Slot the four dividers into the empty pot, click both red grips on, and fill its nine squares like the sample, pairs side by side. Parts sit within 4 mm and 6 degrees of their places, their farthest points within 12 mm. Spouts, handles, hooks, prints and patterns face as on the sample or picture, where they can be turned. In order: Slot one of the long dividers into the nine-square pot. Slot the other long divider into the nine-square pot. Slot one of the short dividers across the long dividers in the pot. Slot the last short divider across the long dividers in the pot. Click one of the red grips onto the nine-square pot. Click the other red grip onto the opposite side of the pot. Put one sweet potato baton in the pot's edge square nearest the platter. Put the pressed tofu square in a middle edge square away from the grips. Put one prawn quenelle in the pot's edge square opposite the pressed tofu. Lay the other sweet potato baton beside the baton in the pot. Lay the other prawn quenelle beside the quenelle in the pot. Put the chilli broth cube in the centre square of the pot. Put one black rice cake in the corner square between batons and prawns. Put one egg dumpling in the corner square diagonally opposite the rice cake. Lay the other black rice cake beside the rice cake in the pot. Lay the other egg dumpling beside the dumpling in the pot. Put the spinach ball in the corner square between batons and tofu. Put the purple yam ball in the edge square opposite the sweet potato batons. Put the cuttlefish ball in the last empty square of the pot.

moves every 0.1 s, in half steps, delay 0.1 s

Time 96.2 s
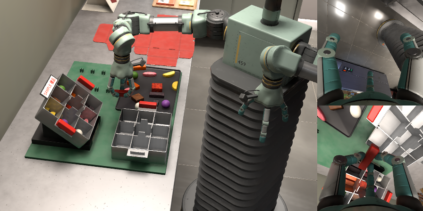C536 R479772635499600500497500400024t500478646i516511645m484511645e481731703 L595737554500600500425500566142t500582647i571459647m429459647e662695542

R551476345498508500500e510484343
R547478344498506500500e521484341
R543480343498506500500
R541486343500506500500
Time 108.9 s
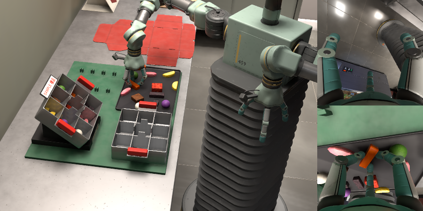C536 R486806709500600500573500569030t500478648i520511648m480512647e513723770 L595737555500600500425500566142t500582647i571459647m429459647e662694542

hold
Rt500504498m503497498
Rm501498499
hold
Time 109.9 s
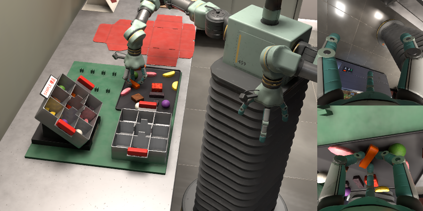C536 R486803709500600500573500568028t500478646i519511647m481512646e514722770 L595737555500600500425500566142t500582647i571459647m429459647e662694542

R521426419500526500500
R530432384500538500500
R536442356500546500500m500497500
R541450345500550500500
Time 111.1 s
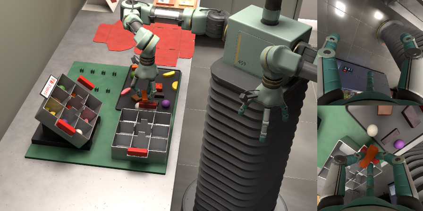C536 R502781647500600500600500505027t500478646i518511646m481511646e481724711 L595737554500600500425500566142t500582647i571459647m429459647e662694542

R526520415500530500500
R515528450498518500500
R509522477
R504514493
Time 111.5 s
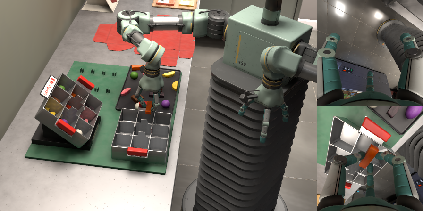C536 R505784633500600500599500489027t500478646i518511646m481511646e481727699 L595737554500600500425500566142t500582647i571459647m429459647e662694542

hold
hold
Ri499497500m502497499
hold
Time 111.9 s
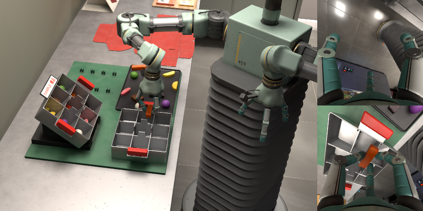C536 R505785632500600500599500488027t500478646i518511646m481511646e481728698 L595737554500600500425500566142t500582647i571459647m429459647e662694542

hold
R502498502
hold
hold
hold
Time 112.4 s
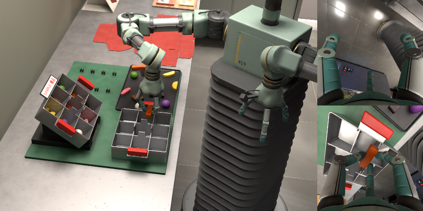C536 R505785632500600499599500489028t500478646i519511647m482511646e481728698 L595737554500600500425500566142t500582647i571459647m429459647e662694542

hold
R502498502
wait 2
R501504504
R501512504
R501522504502502500500
R502530502
R502530502
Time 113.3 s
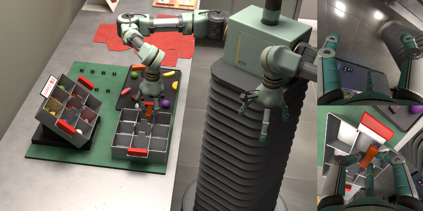C536 R505788633500600500599500488028t500478646i519511647m482511646e481730699 L595737554500600500425500566142t500582647i571459647m429459647e662694542

R502524502
R504514503
hold
hold
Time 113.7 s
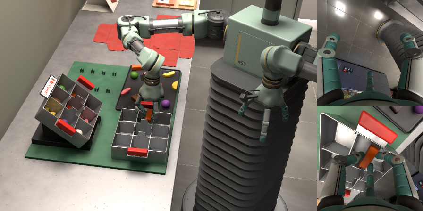C536 R505792633500600500599500488028t500478646i519511647m482511646e481732698 L595737554500600500425500566142t500582647i571459647m429459647e662694542

R502498500
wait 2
Rt500503499m501498499
Rt500501500i500499500m500499500
Rt500499500i501500500m499500500
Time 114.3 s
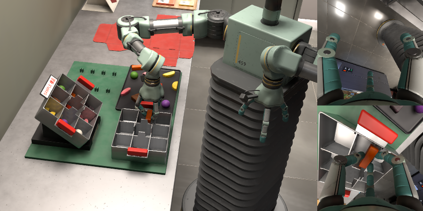C536 R505792633500600500599500488028t500477647i519511647m481511646e481732698 L595737554500600500425500566142t500582647i571459647m429459647e662694542

Rt500498500i502501500m498501500
R502498502t500497500i503502500m497502500
Rt500497500i504502500m496502500
hold
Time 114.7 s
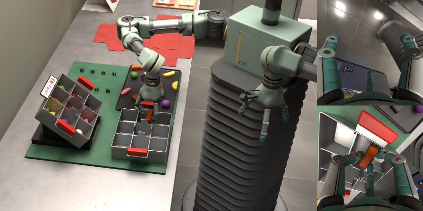C536 R506792633500600500599500488033t500474647i521512647m479513646e481732698 L595737554500600500425500566142t500582647i571459647m429459647e662694542

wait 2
Ri501500500
R502496500
R502486500
R502474498
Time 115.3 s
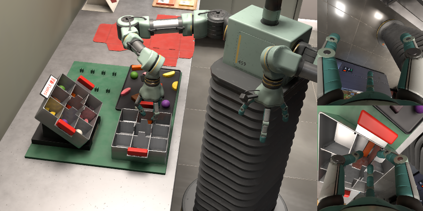C536 R505792633500600500599500488038t500473647i524514647m477514646e481732698 L595737554500600500425500566142t500582647i571459647m429459647e662694542

R502458488
R505450477
R504458470
R504472470498500500500
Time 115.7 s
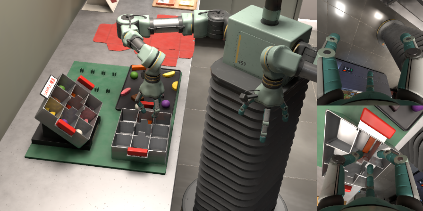C536 R506785630500600500599500488038t500473647i524514647m477514646e481728695 L595737554500600500425500566142t500582647i571459647m429459647e662694542

R504486478
hold
hold
hold
